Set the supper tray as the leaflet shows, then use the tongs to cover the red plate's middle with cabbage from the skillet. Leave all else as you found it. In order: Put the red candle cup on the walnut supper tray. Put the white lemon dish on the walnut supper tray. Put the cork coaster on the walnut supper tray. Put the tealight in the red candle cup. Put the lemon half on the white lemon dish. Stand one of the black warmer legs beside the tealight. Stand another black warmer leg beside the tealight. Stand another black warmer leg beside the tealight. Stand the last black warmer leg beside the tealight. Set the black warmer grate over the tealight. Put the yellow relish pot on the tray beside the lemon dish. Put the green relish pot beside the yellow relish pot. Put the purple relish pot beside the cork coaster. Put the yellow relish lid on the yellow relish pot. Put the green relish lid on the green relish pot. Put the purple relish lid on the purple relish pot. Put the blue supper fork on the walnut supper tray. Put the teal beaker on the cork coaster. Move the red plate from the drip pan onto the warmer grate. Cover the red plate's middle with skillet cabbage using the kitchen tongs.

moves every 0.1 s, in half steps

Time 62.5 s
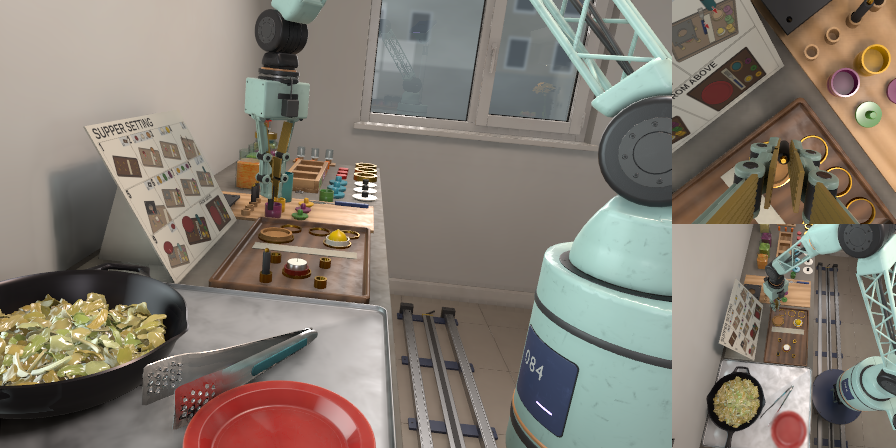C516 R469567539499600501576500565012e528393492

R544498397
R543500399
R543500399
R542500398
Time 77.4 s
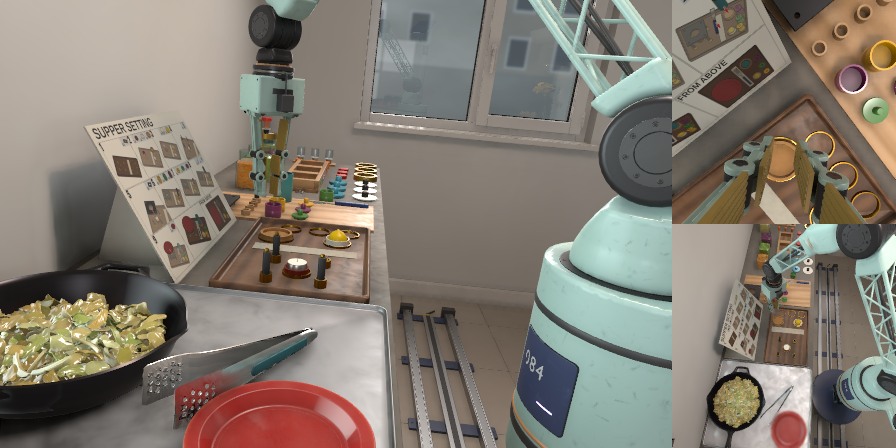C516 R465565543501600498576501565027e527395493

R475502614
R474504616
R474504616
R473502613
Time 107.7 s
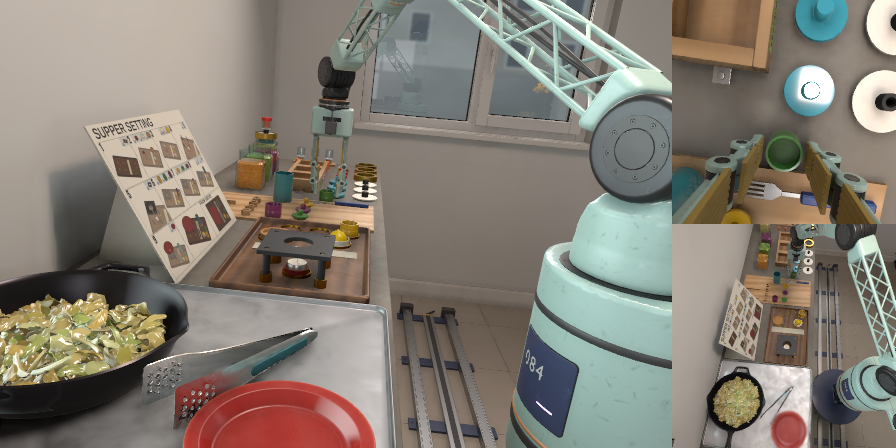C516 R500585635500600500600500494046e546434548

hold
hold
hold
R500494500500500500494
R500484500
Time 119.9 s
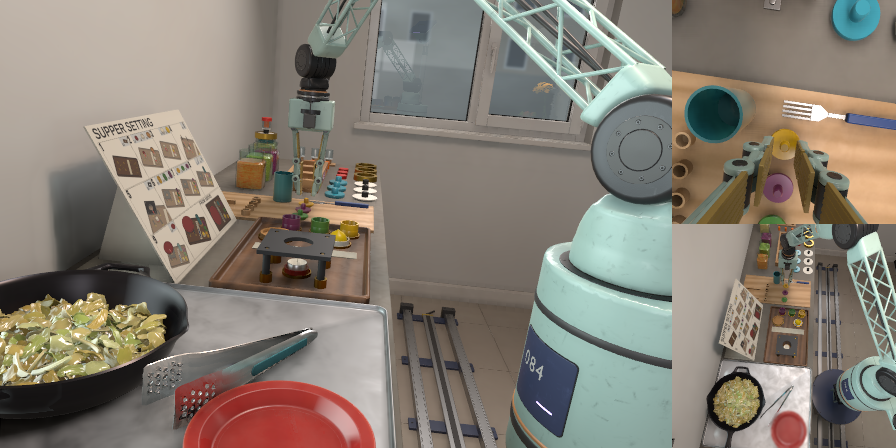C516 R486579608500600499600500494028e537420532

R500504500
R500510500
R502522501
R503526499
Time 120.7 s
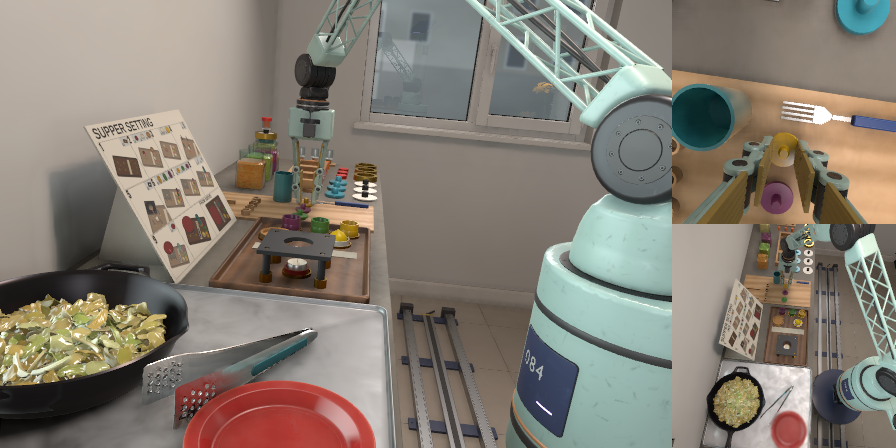C516 R486585608500600499600500494028e536423534

hold
R500500500500500500480
hold
hold
hold
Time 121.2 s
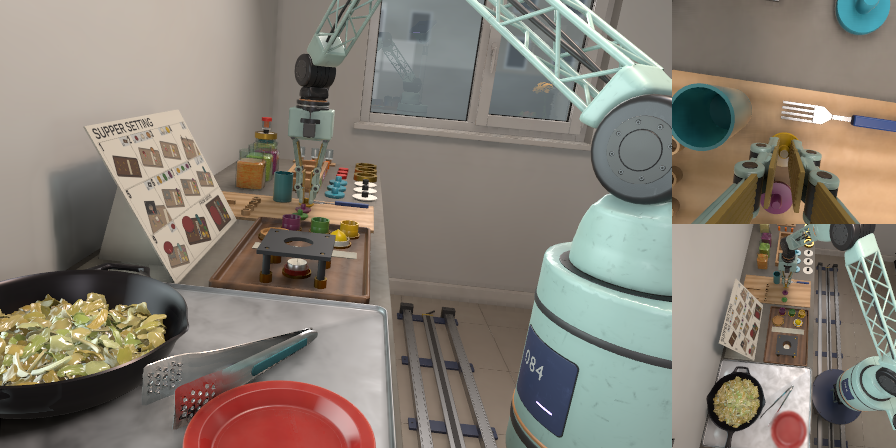C516 R486585608500600499600500494013e536423534

hold
hold
R500498500500500500495
R500490500500500500504
R501476498
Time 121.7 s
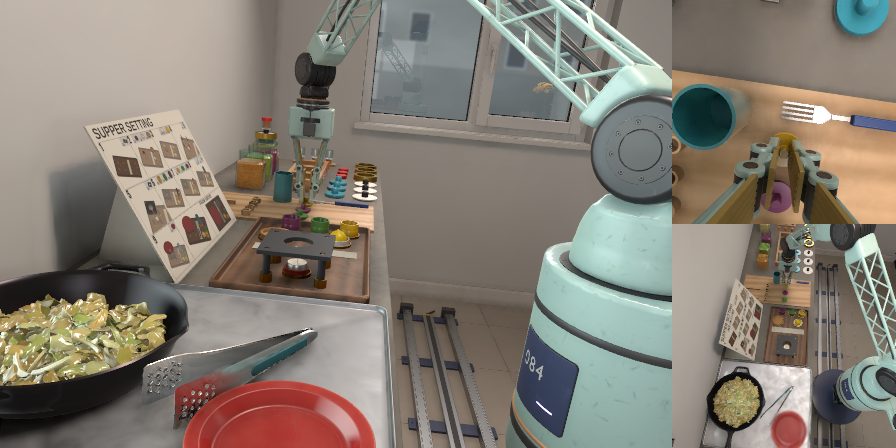C516 R486584608500600500600500494012e536423534

R506458487
R511444474
R524444448
R535452425
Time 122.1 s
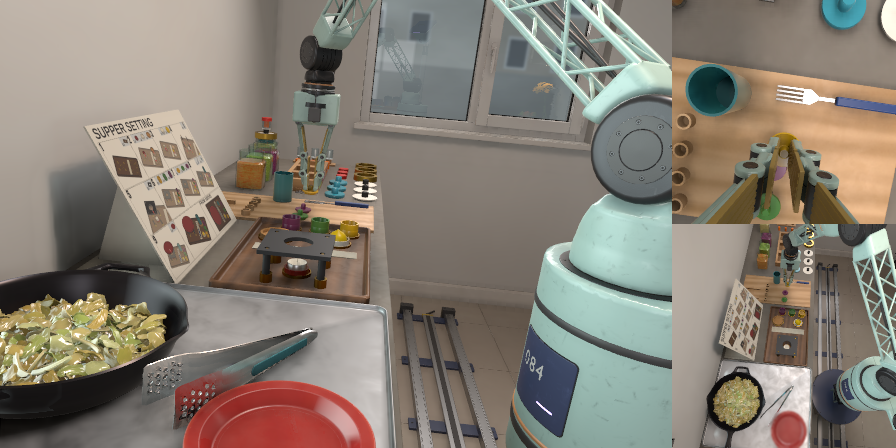C516 R490573600500600501600500494012e540413528

R542472407
R544486401
R544498401
R544498401
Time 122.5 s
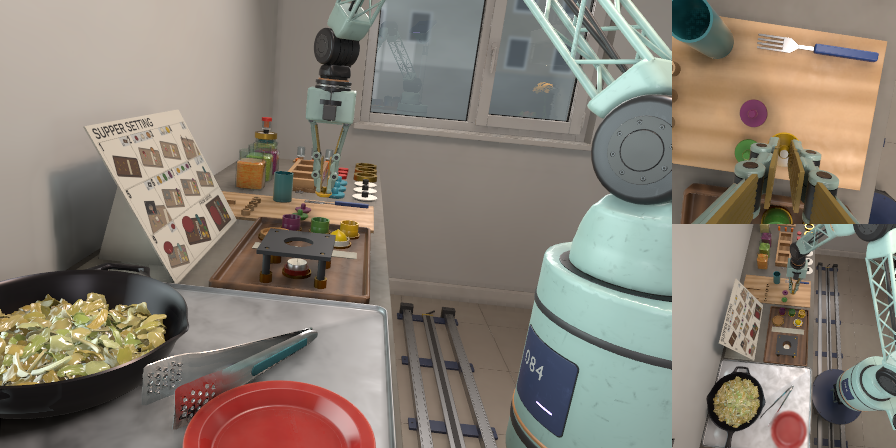C516 R499570580499600502600501494012e545399516

R545498400
R547500401
R545502403
R544504404
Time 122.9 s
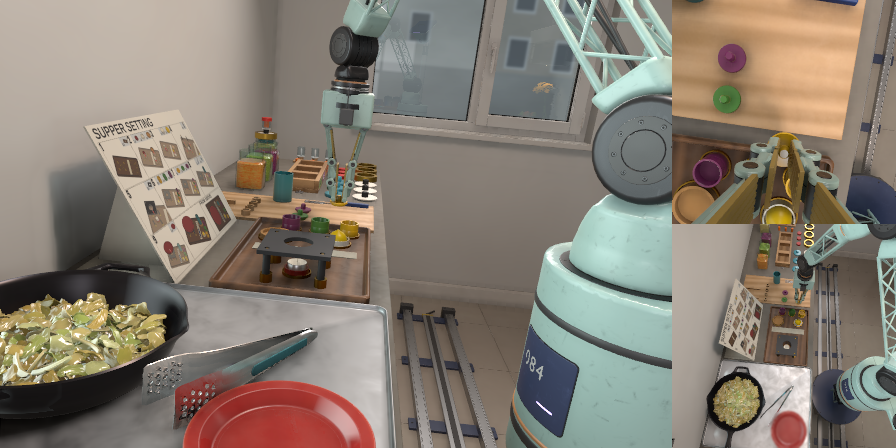C516 R509570559499600501600501494012e549389505

R537508414
R531512431
R520516458
R510516478
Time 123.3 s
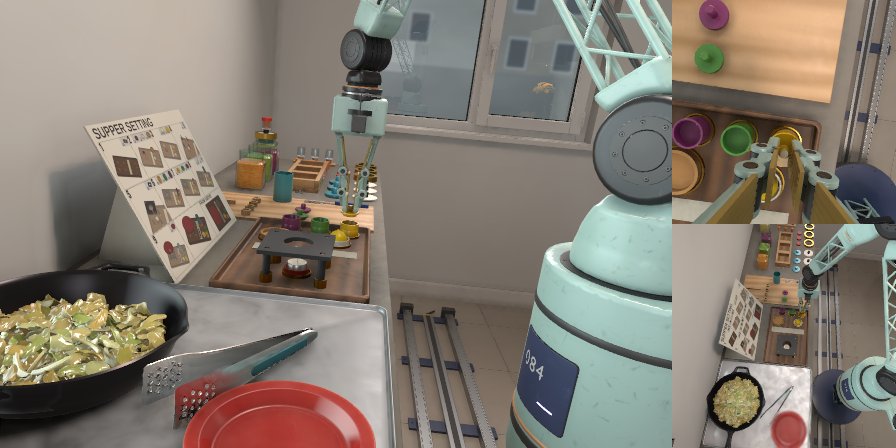C516 R515572546500600501600500494012e551385500

R503512492
hold
R500500500
hold
R500502500
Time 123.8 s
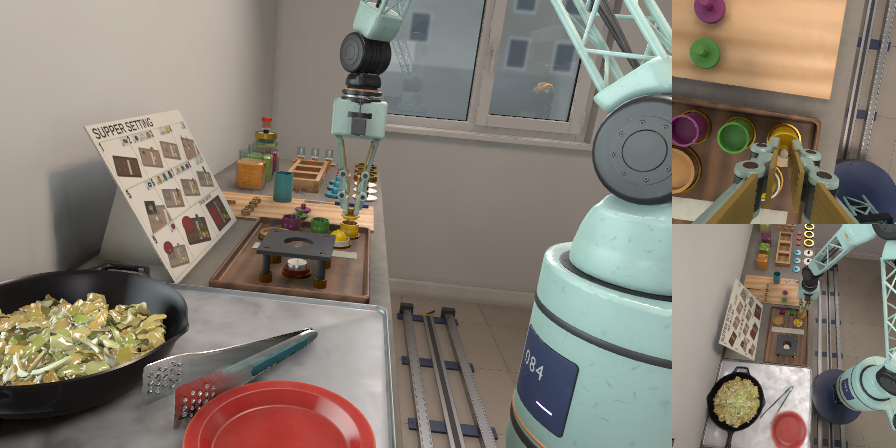C516 R515574545501600499600499494012e550386501

R501508498
R501516498
R499520497
R498518499
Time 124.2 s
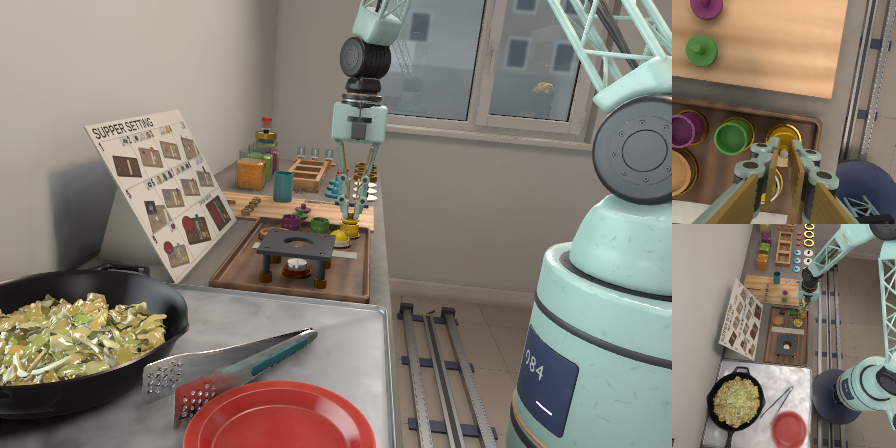C516 R515576545501600499600499494012e549387502

R500510500
R500504500502500501510
R500500500502500501509
hold
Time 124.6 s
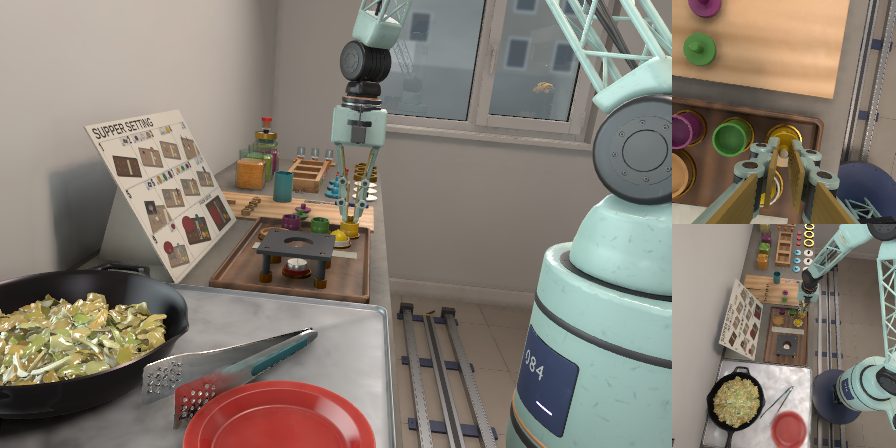C516 R515578545500600500600500494018e548388503

hold
hold
R500490500
R499478502
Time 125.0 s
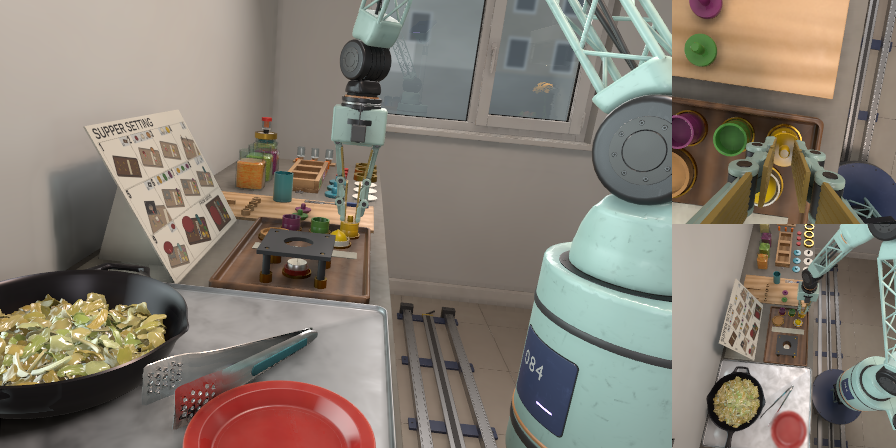C516 R515576545500600500600500494022e549388502

R490464510
R477458523
R456466543
R438478562498500499506
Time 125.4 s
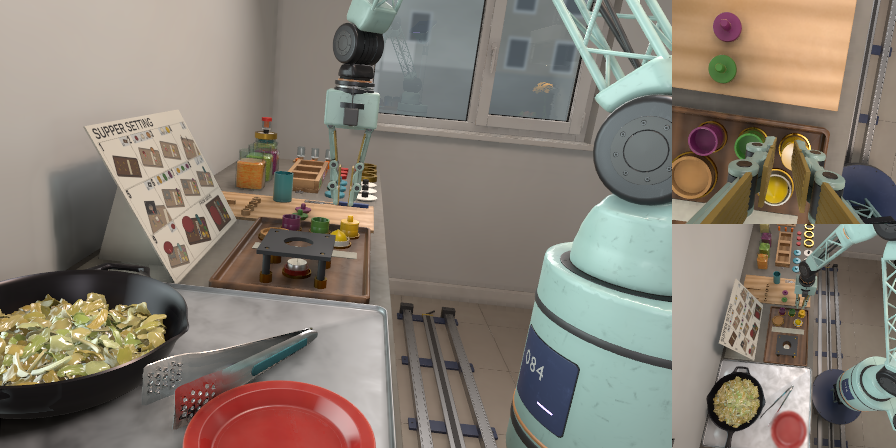C516 R508569551500600500600500494022e550385500

R424492574
R419500578
R419510578
R423522576
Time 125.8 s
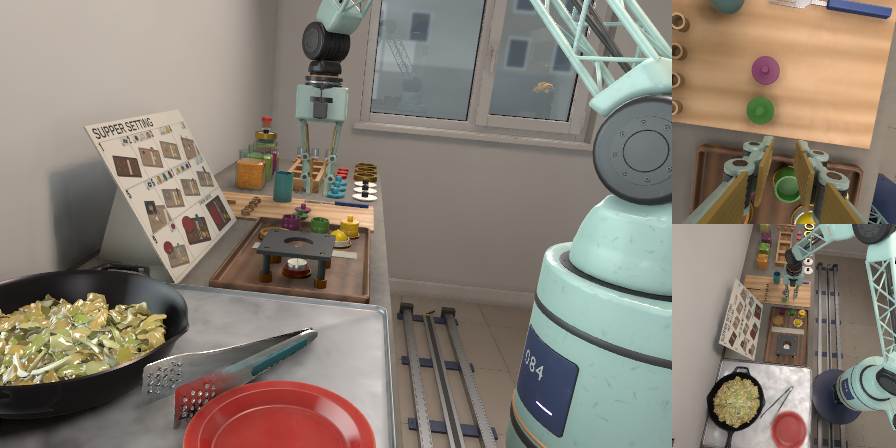C516 R492569568502600498600498494028e542395507

R439536560
R456548543
R476544525
R490532510
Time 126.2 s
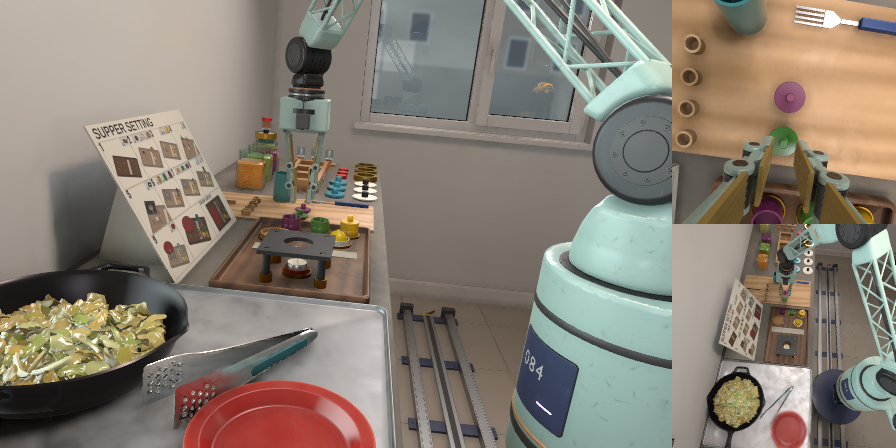C516 R484577575502600498600498494028e534406515

R499516502
hold
hold
hold
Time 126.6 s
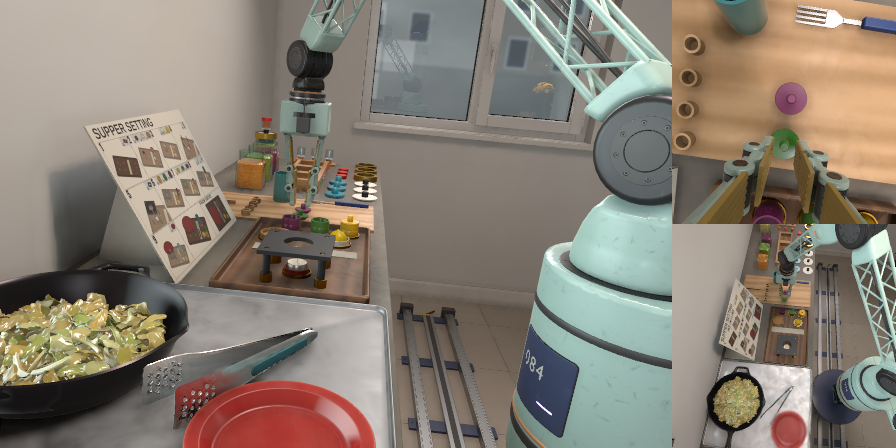C516 R484579575501600499600499494028e534406516

R500506500
R502512501
R502522501
R503526499
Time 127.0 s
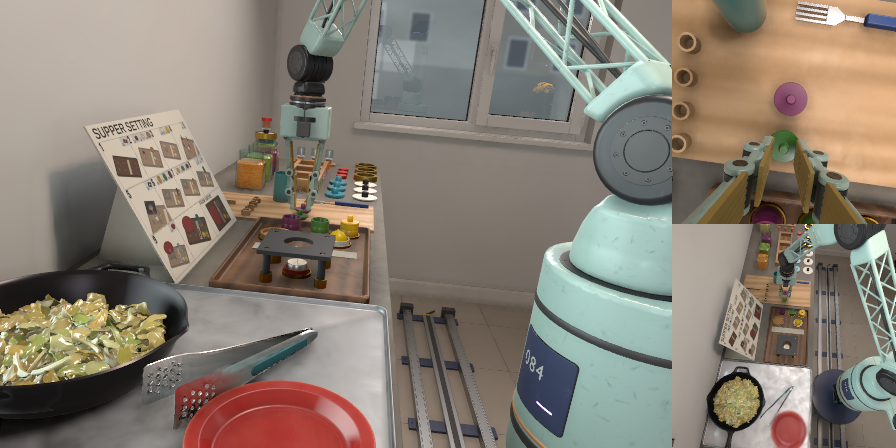C516 R484582575501600499600499494028e533407517

R501524498
R500514500
R499506502
hold
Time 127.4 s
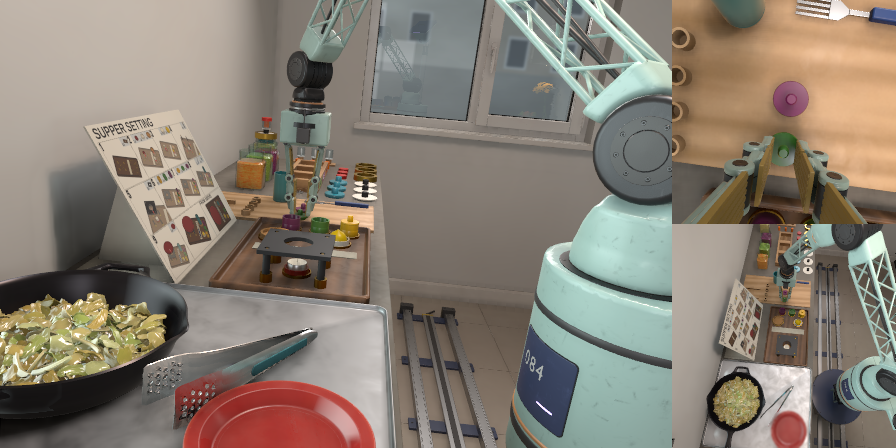C516 R484585575500600500600499494028e532409518

R500500500500500500481
hold
hold
hold
hold
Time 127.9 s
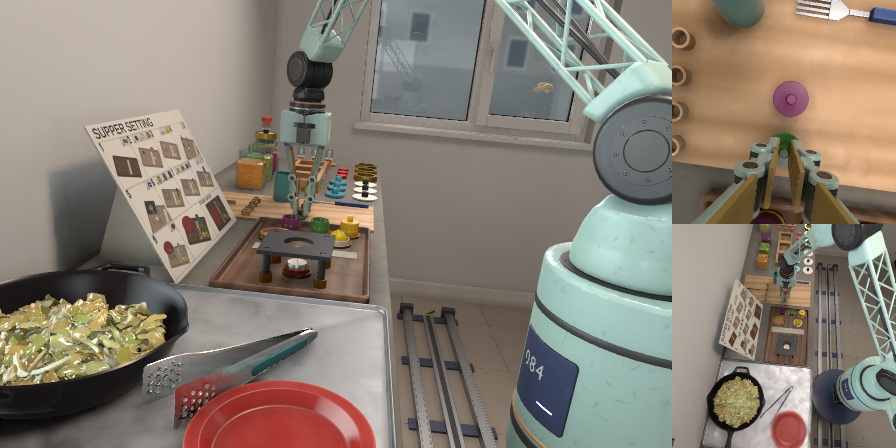C516 R484585575501600500600499494012e532409518

hold
R500498500
R500490500500500500495
R501478498500500500504
R504458491
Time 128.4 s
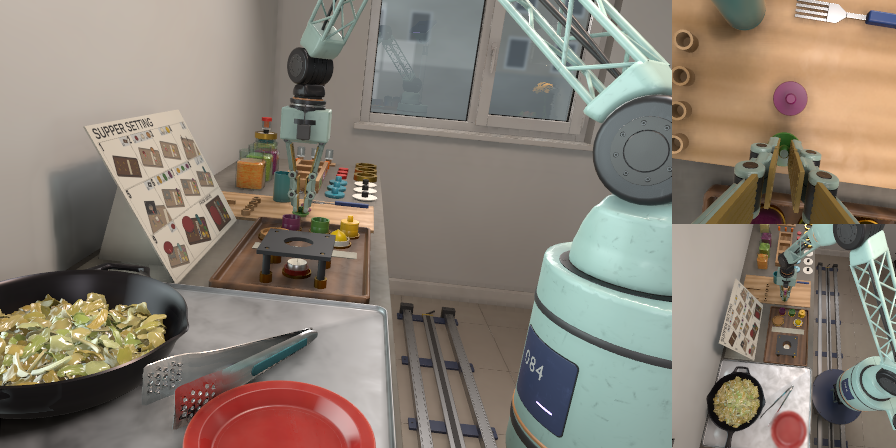C516 R484582575500600500600500494012e533408517

R509442480
R521440456
R532452432
R540472414
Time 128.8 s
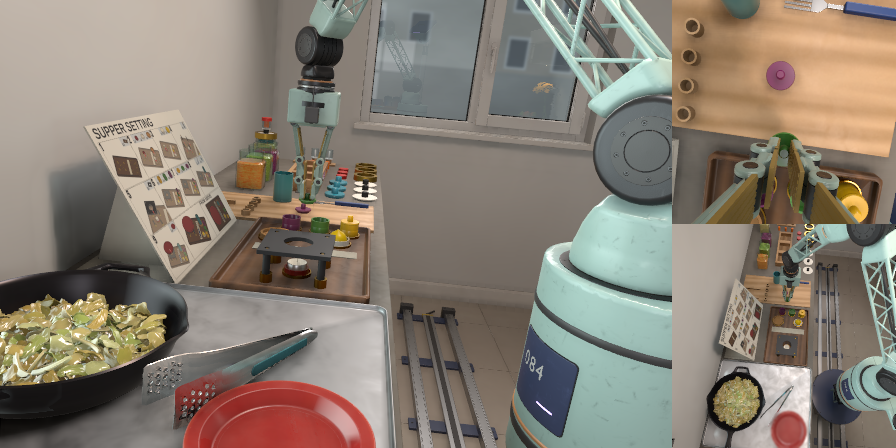C516 R489570564499600501600501494012e539397508

R542490407
R538508417
R531514434
R518518459
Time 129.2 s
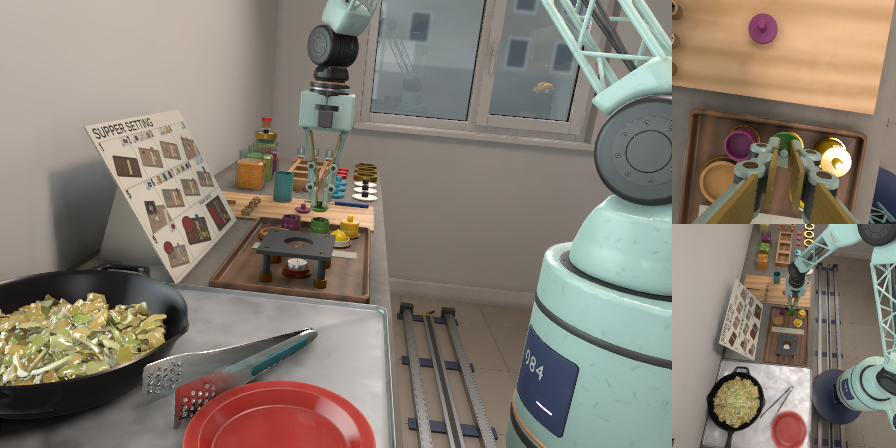C516 R497572548500600501600500494012e542389499

R509516480
R502512494
hold
R500500500
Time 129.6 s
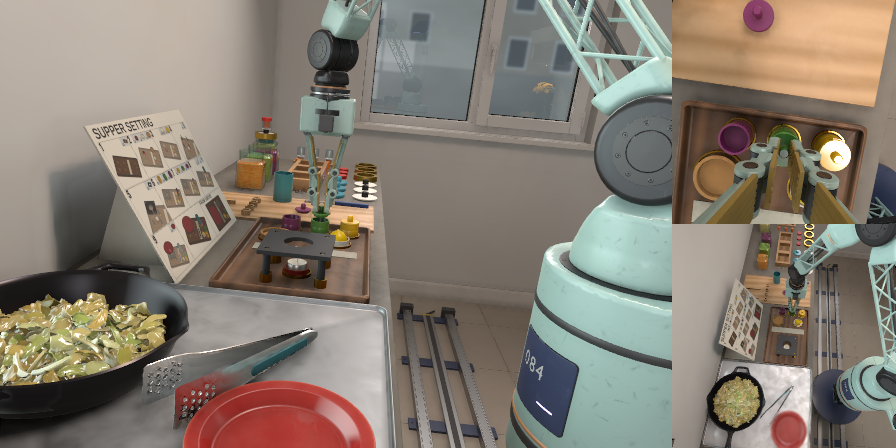C516 R497574547501600499600499494012e541390500

hold
hold
R500508500
R499516497
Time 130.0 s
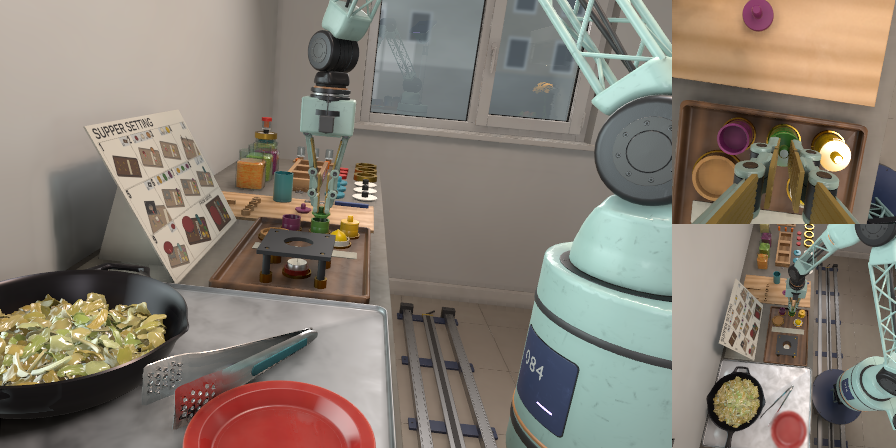C516 R498575547501600499600499494012e540390500

R499520497
R500518500
hold
R500504500500500500510
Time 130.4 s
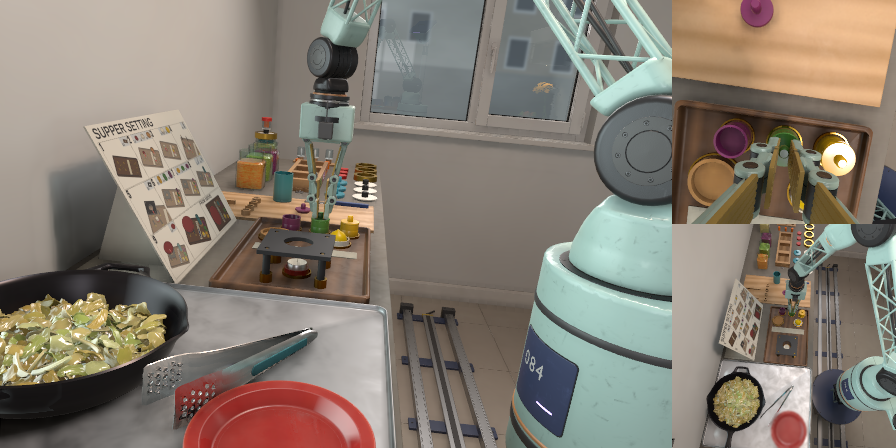C516 R497577547501600499600499494012e539392502

R501502498502500501509
hold
hold
R500498500
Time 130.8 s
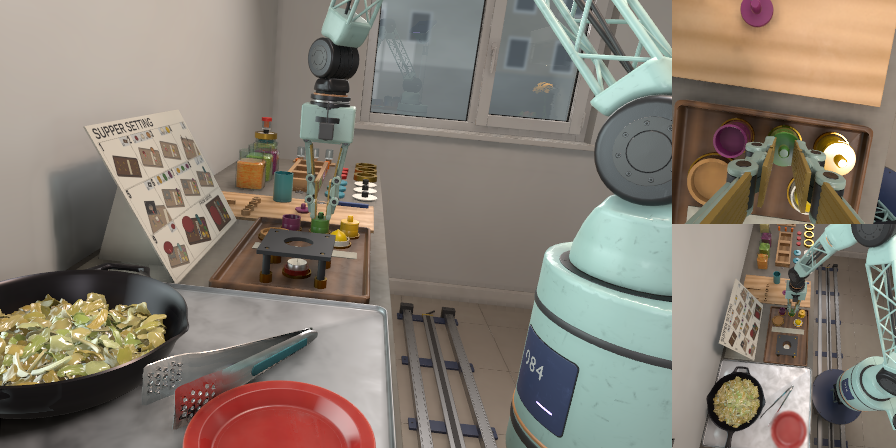C516 R498578546500600500600500494023e539392501

R500488500
R501476503
R496464517
R491460535
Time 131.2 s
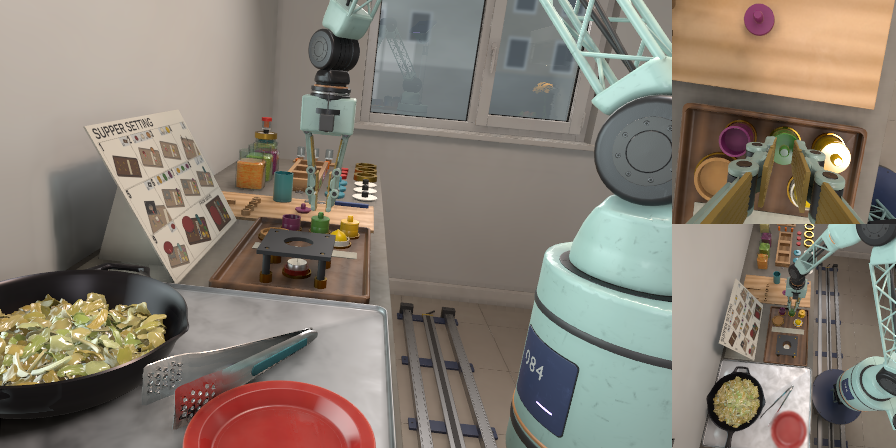C516 R497572549500600500600500494022e541390500

R481466567
R474478591498500499506
R469492608
R469500612
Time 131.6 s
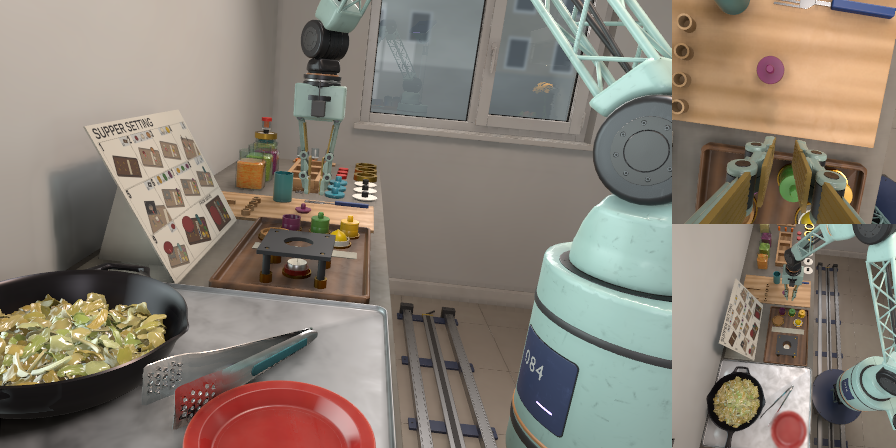C516 R491567568501600498600499494028e541394507

R469510612
R471522609
R476536591
R482548568
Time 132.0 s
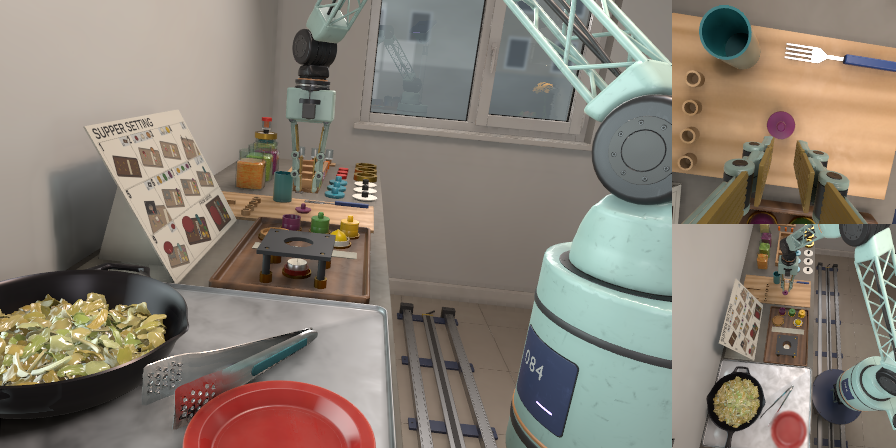C516 R486573588501600497600498494028e538407520

R488546538
R494534515
R499516502
hold
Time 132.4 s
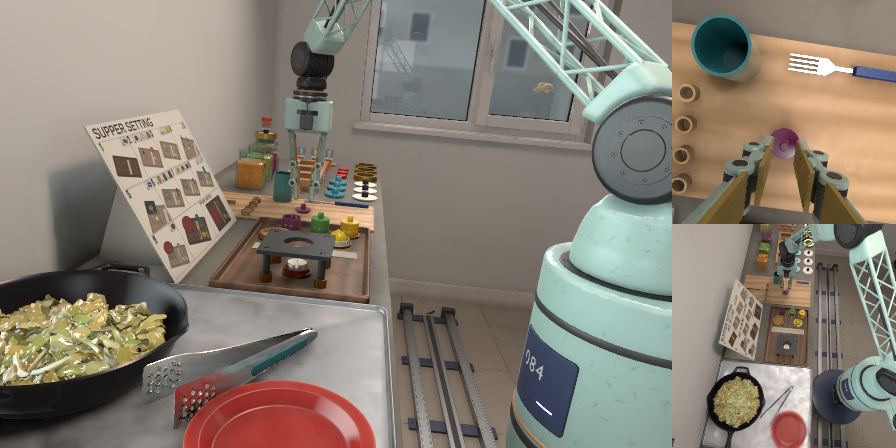C516 R485578592501600499600499494028e535413524

R500502500
hold
hold
hold
R500504500
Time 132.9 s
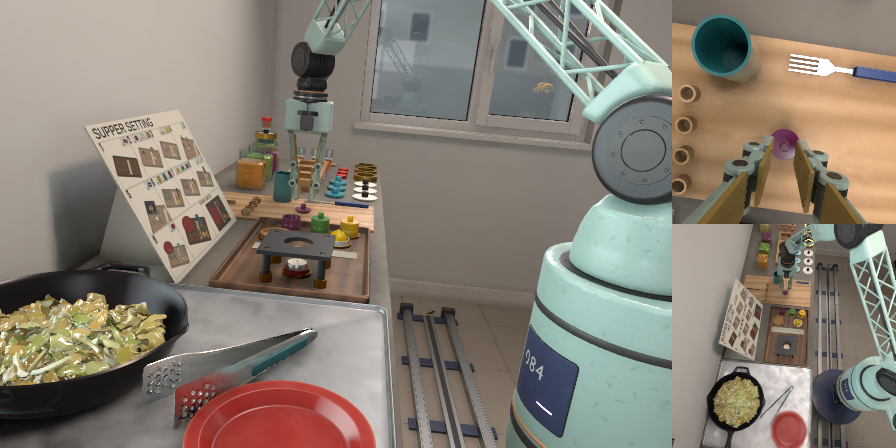C516 R485579592500600500600500494028e536412524

R500512500
R501522498
R503526499
R502524501
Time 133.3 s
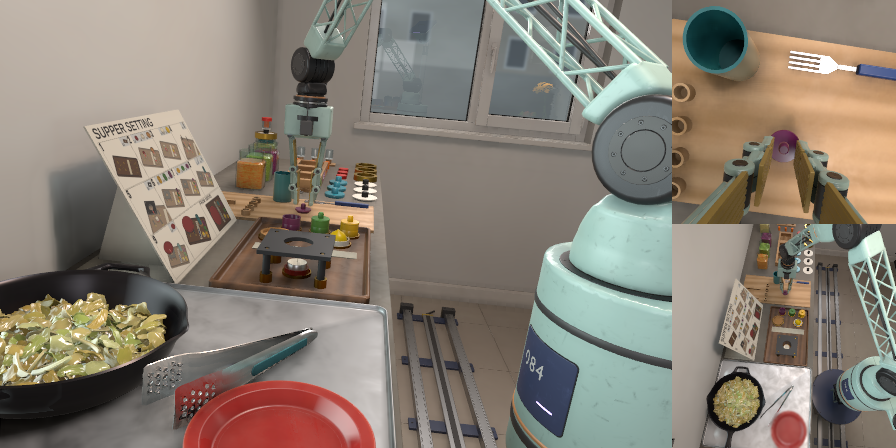C516 R485582591501600499600499494028e535414525

R499516502
hold
R500500500
R501500498502500501481
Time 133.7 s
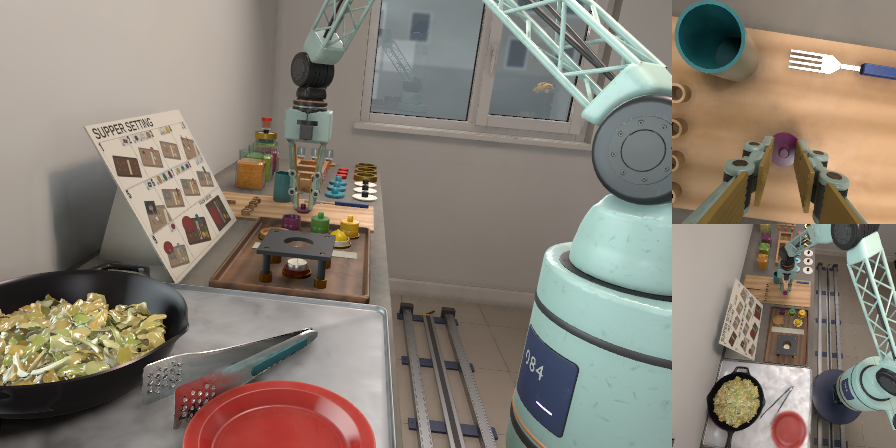C516 R485585592500600500600499494028e534416526

hold
hold
hold
hold
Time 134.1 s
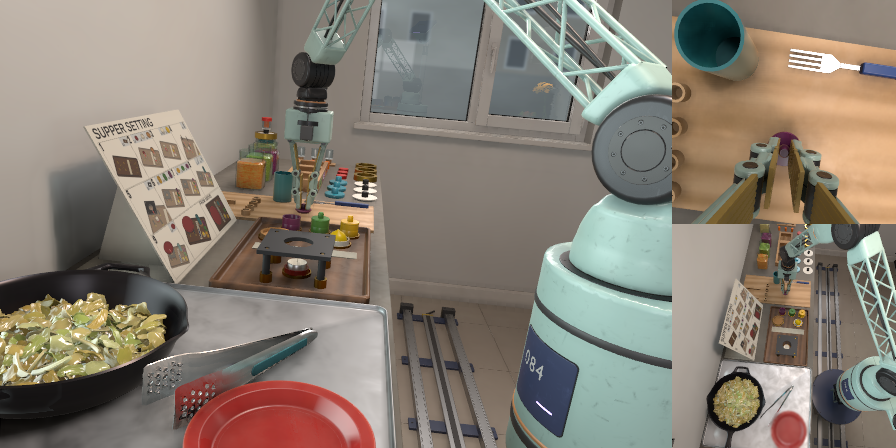C516 R485585591500600500600500494012e534415526

hold
R499498502500500500495
R499490502500500500504
R499478497
R499460487
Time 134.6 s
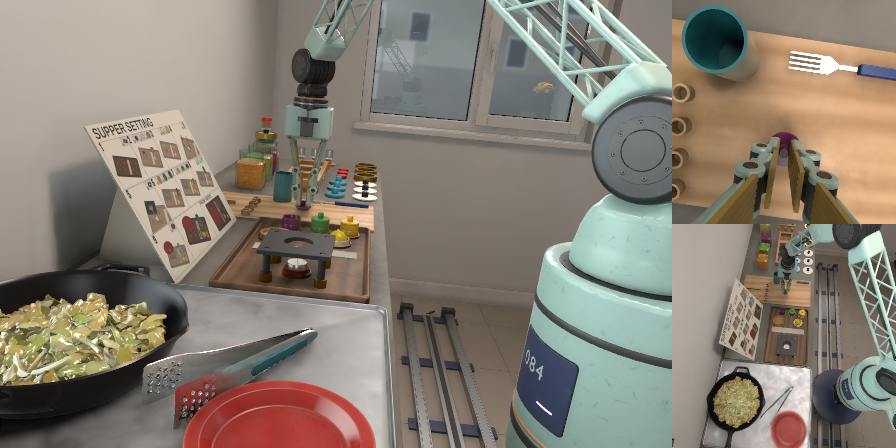C516 R485581591500600500600500494012e535414525

R498446474
R495444448498500499500
R492452419
R489470403
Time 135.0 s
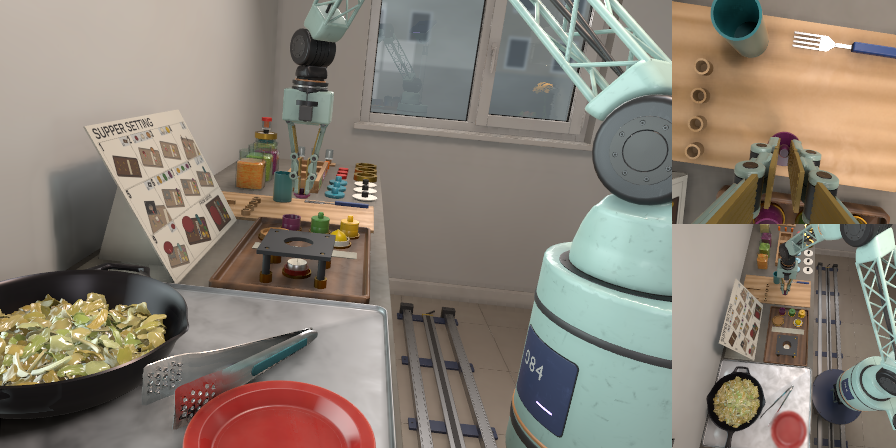C516 R484571578500600501600501494012e537404515

R487486396
R487500396
R488504397
R491508411
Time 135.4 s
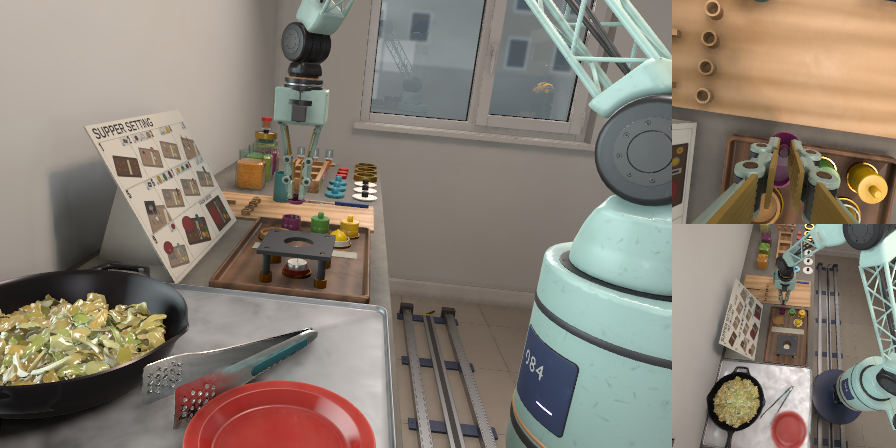C516 R481570557500600502600500494012e534396503

R491512428
R495516455
R497516476
R500510493
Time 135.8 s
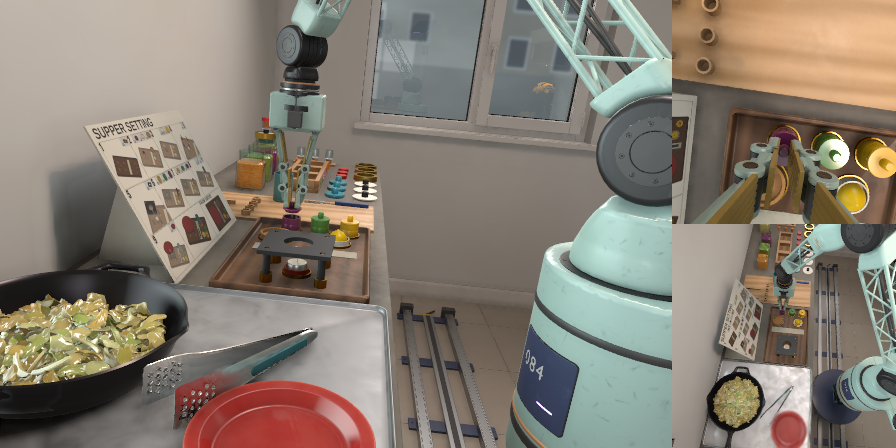C516 R480573548500600500600500494012e532395498

R501506498
hold
hold
R499508497
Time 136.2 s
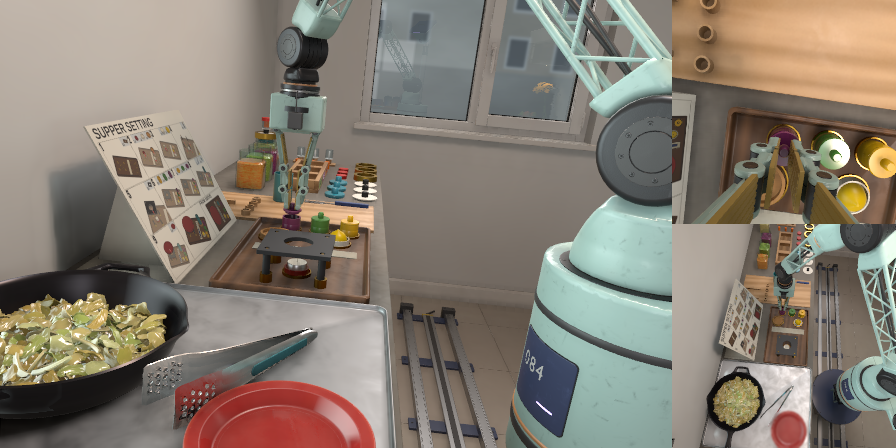C516 R480574548500600500600500494012e532395499

R498516496
R498520499
R500518500
R500510500
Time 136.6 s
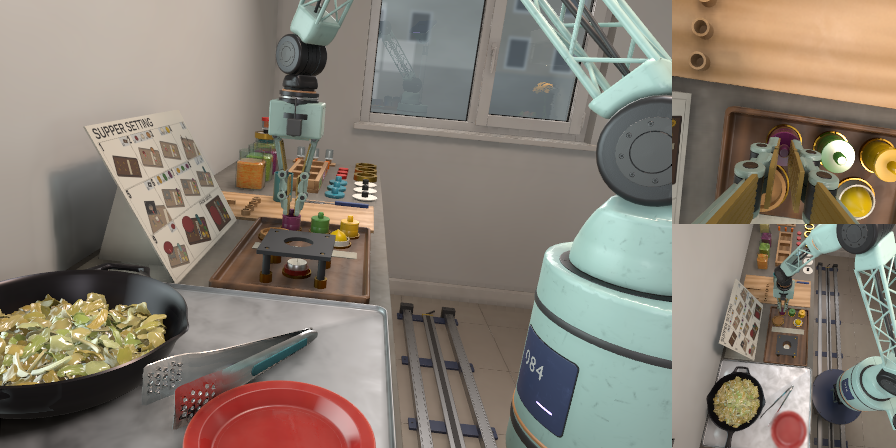C516 R480578547500600500600500494012e530397500

R500504500500500500510
R500502500500500500509
hold
hold
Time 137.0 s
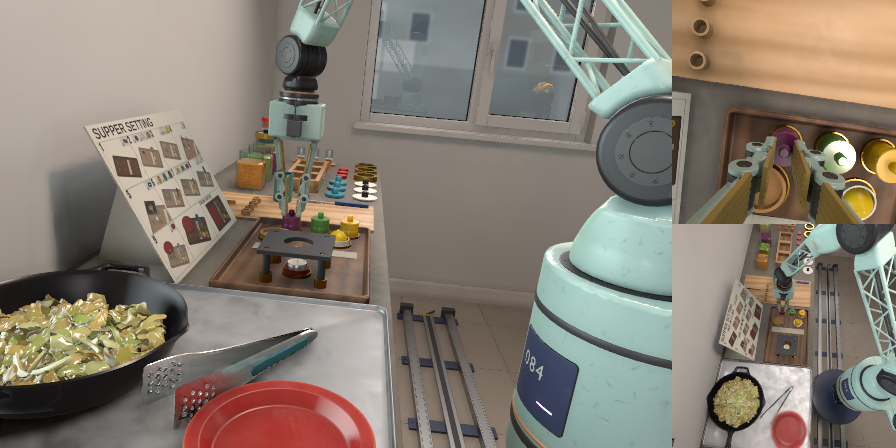C516 R480578547500600500600500494022e530397500

R500498500
R500490500
R502478501
R506466509500492500500
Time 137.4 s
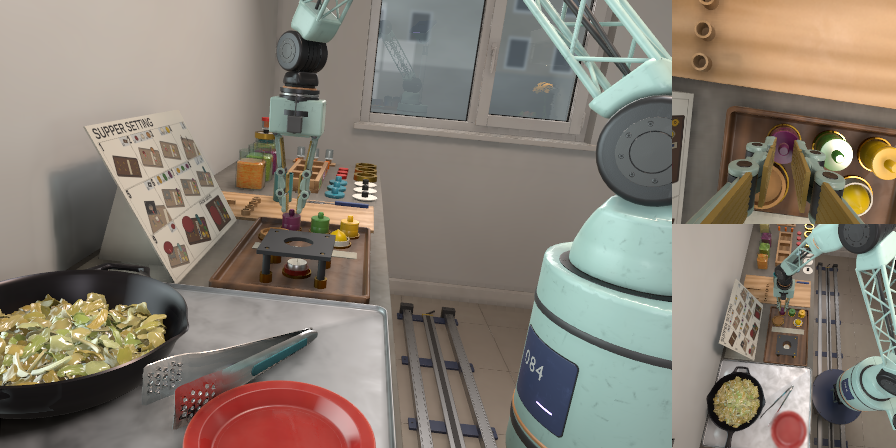C516 R480575548500600500600500495022e531396499

R510460521500484500500
R515468535500476500500
R518480544500472500506
R524490550500468500500
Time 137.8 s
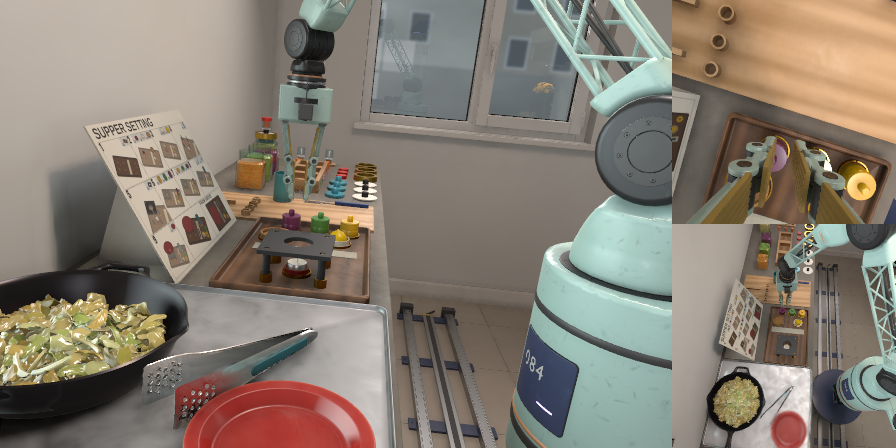C516 R484569555500600500599500513024e536393500

R525494551500466500500
R526496557500464500500
R529498564501464498500
R533500569501464498500
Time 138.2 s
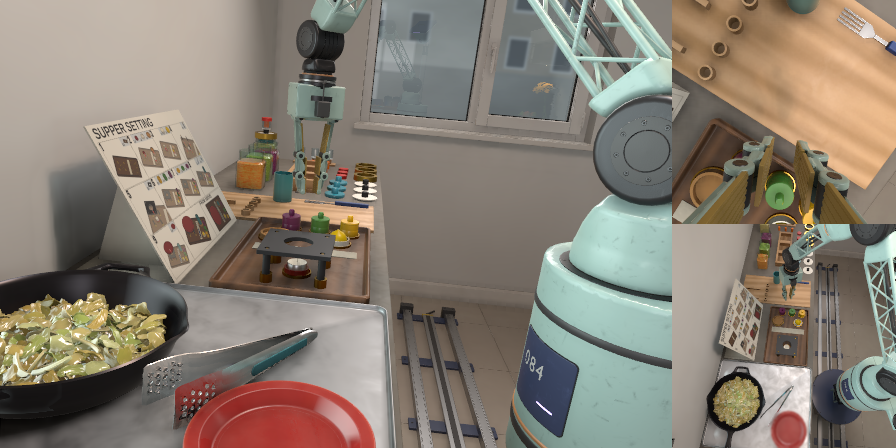C516 R489568568500600499592500539028e540395507

R533500572502464501500
R534500574502464501500
R535500573503462499500
R532502573503464499500
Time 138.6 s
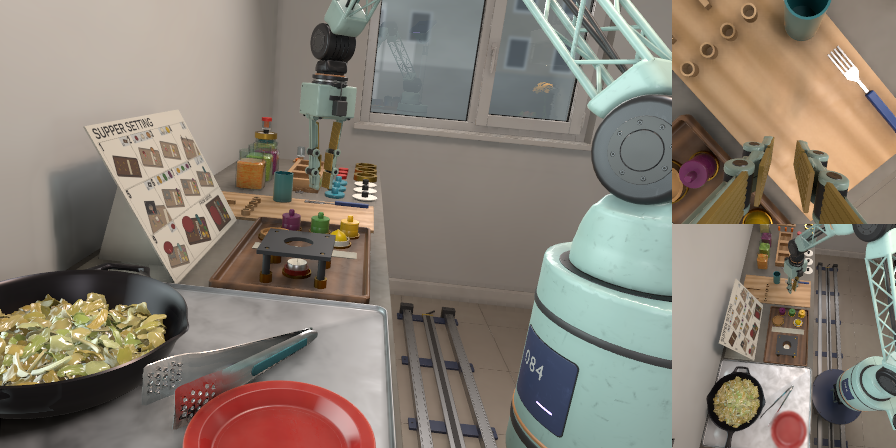C516 R497568584500600498578501563028e545399516

R535502573503464499500
R535500573503464499500
R533500572503464499500
R532504570503464499500
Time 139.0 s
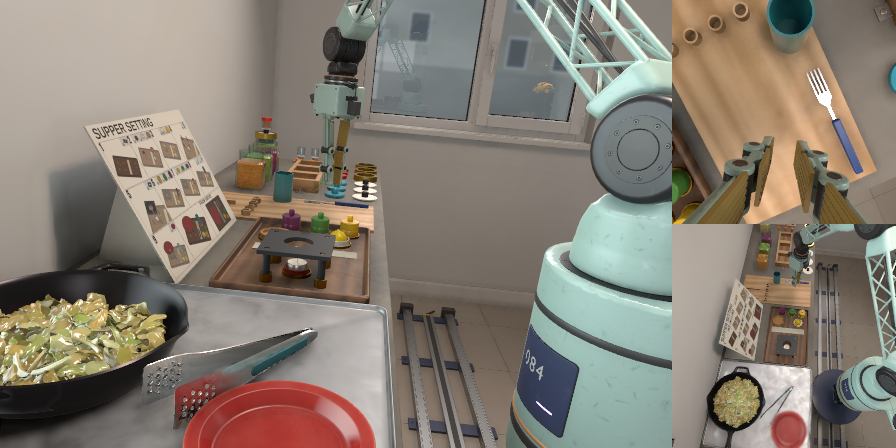C516 R504568599500600498558502581028e549404524

R531506565503464499500
R528510558503464499500
R525516551503464499500
R520522548503464499500
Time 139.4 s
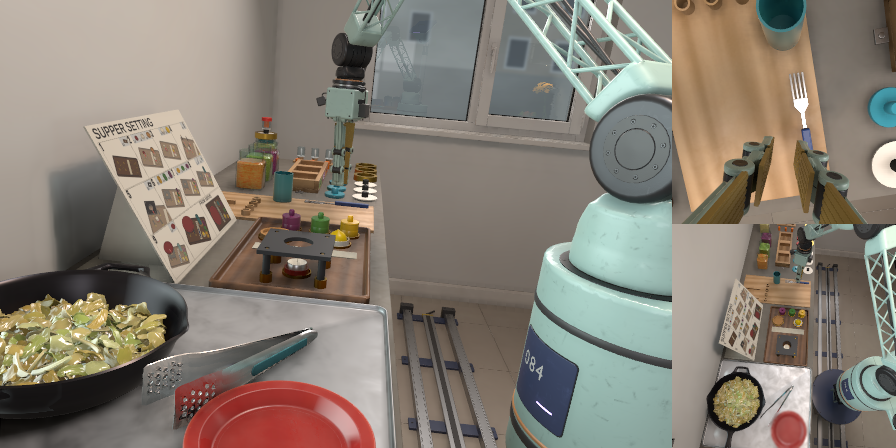C516 R509570611500600498534502594028e552410532

R519528542503466499500
R515540535503468499500
R512548525504470501500
R507542515503478502500
